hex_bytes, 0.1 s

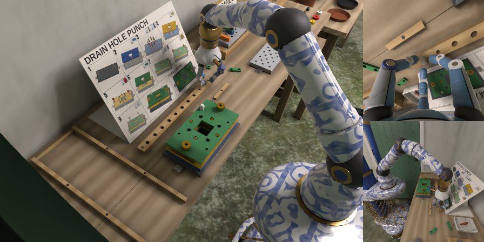R 107 739 873, 1 100 0, -100 1 8, 27, tips 0 -21 146, 19 11 146, -19 11 146. Base. Camera 768, 2 75 67, 100 -2 0

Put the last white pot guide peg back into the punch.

8027F7823800800800CFC800800800800800800800800800800800800
